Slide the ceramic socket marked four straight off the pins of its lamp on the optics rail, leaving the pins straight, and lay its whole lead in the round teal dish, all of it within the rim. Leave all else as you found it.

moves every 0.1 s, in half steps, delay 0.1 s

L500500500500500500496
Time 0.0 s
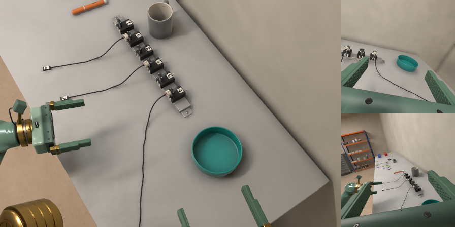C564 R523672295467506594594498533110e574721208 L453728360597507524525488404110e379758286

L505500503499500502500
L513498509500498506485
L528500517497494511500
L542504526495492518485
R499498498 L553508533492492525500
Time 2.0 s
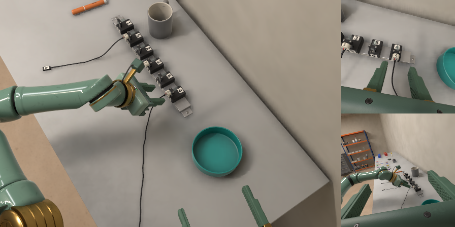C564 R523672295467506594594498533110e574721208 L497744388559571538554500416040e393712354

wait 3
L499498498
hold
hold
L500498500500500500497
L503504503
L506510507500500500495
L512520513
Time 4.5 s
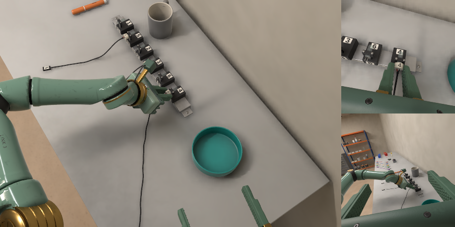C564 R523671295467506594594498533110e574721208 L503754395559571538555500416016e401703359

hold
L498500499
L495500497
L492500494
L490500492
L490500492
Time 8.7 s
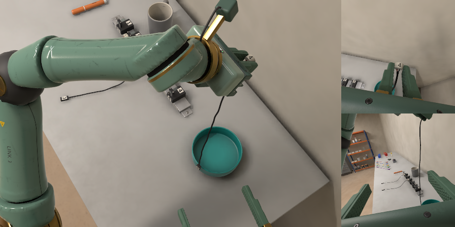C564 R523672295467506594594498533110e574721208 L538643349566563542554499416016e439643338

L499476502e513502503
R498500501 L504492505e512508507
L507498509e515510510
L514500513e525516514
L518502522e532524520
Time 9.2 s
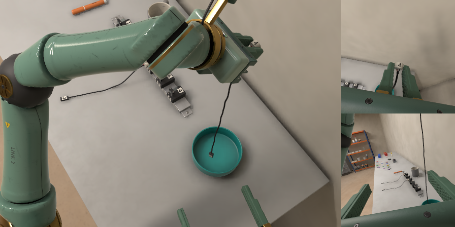C564 R523672295467506594594498533110e574721208 L538635350566562542554500416016e444644338

L521512525e529526521
L520520526
L511528516
L502534501
L489528474
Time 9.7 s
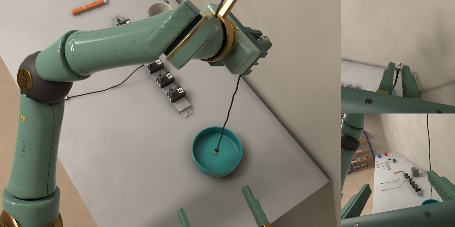C564 R523672295467506594594498533110e574721208 L543640356566562542554500416016e449649343

L477518448
L466514430e477496500
L466516428e479498500
L473520445e484498500
L482520464e490500503
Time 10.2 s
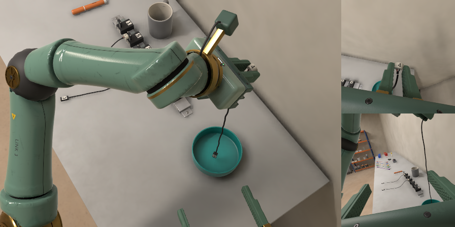C564 R523672295467506594594498533110e574721208 L538646343567561543554500416016e444650344

L490512480
hold
hold
hold
hold
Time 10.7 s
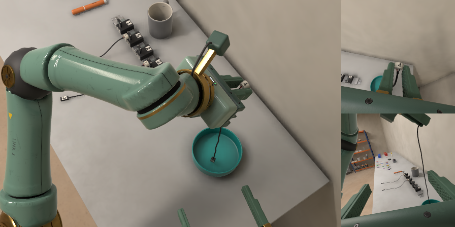C564 R523672295467506594594498533110e574721208 L535649339566562542554500416016e442650345

hold
hold
hold
hold
hold
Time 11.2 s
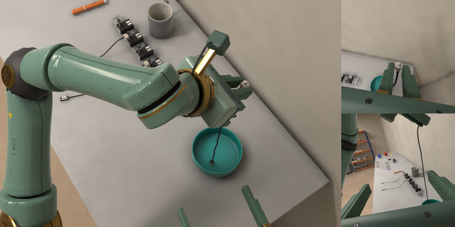C564 R523672295467506594594498533110e574721208 L535649339566562542554500416016e442650345

hold
hold
hold
hold
hold
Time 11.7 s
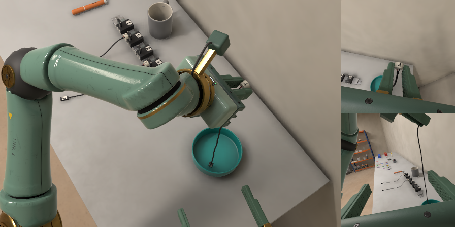C564 R523672295467506594594498533110e574721208 L535649339566562542554500416016e442650345

hold
hold
hold
hold
hold
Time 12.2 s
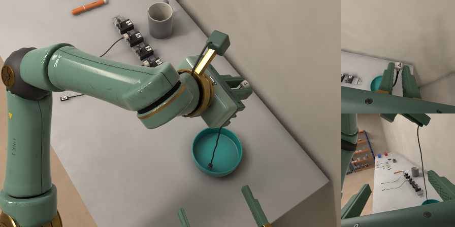C564 R523672295467506594594498533110e574721208 L535649339566562542554500416016e442650345

hold
hold
hold
hold
hold
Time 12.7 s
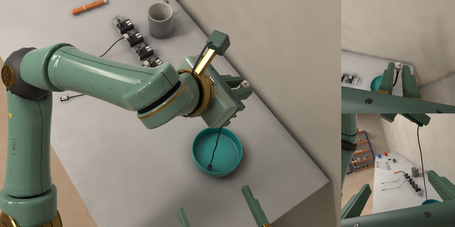C564 R523672295467506594594498533110e574721208 L535649339566562542554500416016e442650345

hold
hold
hold
hold
hold
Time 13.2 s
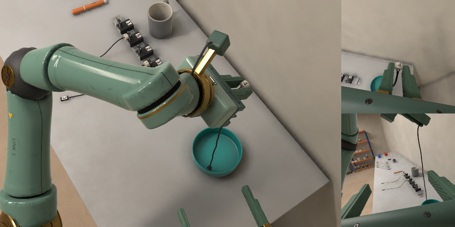C564 R523672295467506594594498533110e574721208 L535649339566562542554500416016e442650345

hold
hold
hold
hold
hold
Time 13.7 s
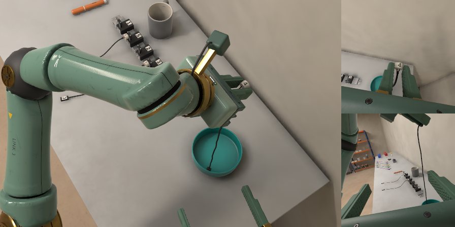C564 R523672295467506594594498533110e574721208 L535649339566562542554500416016e442650345

hold
hold
L503506510
L509512525
L517516545
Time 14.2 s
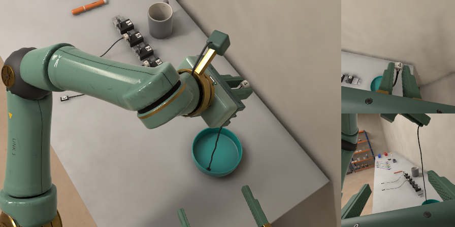C564 R523672295467506594594498533110e574721208 L535649339567561542554500416016e442650345

L525516560
L530516571
L531518576
L528522573e516530520
L522526565
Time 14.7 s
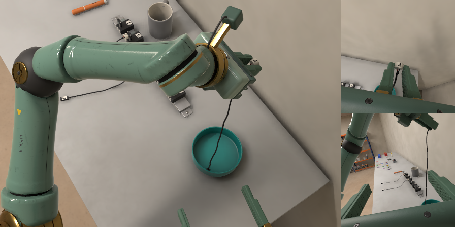C564 R523672295467506594594498533110e574721208 L543654355566562542554500416016e445655349

L509528547
L495530528
L483536513
L480540503
L485542498
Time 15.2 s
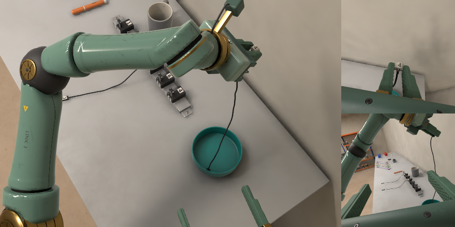C564 R523672295467506594594498533110e574721208 L545661367566561543554500416016e444662354

L493542496499502502500
L505540496e507518511
L516538498499500502500e517516508
L525534493499500502500
L528530488499500502500
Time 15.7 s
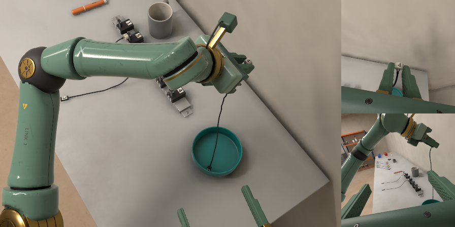C564 R523672295467506594594498533110e574721208 L544674367566563542554500416016e442667357

L526526480
L524524475499500502500
L523524471
L522524467
L517528458
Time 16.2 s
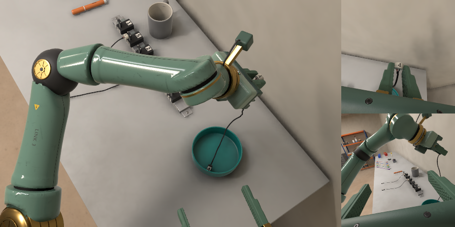C564 R523672295467506594594498533110e574721208 L551681361564565541554500416016e449667356

L510534447499500502500e524502496
L499538444e516506500
L486542448497500503500e504504501
L465546462497500503500e486510508
L446552477497500505500e467520517
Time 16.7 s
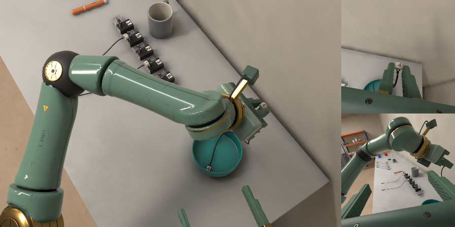C564 R523672295467506594594498533110e574721208 L553691349563566541554500416016e453667356

L445554496497502505500
L448558508497500505500
L454560513497500505500
L458562514497500505500
L465562518
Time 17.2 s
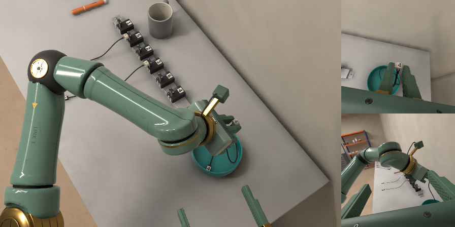C564 R523672295467506594594498533110e574721208 L540706348561569539554500416016e443674361

L471564524499500502500
L482568532e475546515
L491572536
L502576539e491528507
L512576536e505512503
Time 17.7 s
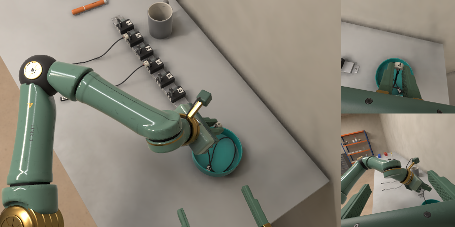C564 R523672295467506594594498533110e574721208 L534724355560571538553500415016e435684364

L522576529497500503500e523502502
L527576522494500508500e541494499
L529570517494500510500e547498497
L528562511494500510500e550498494
L522556504494500508500e544498494
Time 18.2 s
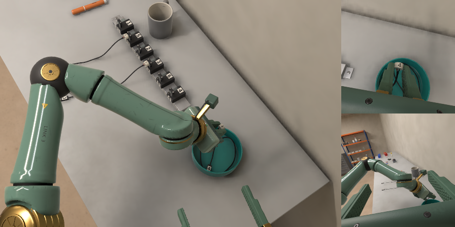C564 R523672295467506594594498533110e574721208 L540745362556575536553500415016e442686364

L514550498495500505500e534508497
L509548493497500505500e529514498
L508542492497500505500e528508496
L504532491e523496494
L499526490
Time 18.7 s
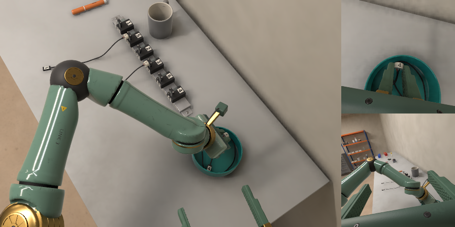C564 R523672295467506594594499533110e574721208 L544759362551579533553500415016e452687363

L498518492
L497516497
L499506498
hold
hold
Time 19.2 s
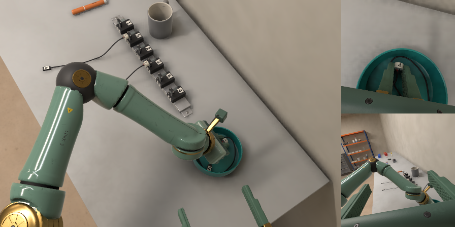C564 R523672295467506594594499533110e574721207 L544764361551580532553500415016e454688363

hold
L500498500500498500518
hold
L499498498500500500500
hold
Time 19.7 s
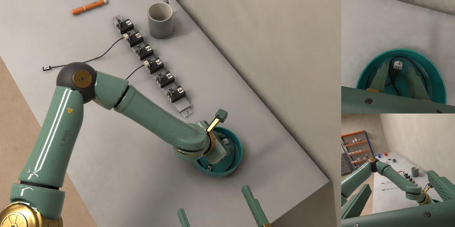C564 R523672295467506594594498533110e574721207 L544764361551580533554500416034e454688363

L498498499
L496488499
L493474498501500498500
L488456493503500495500
L482442488503500495527
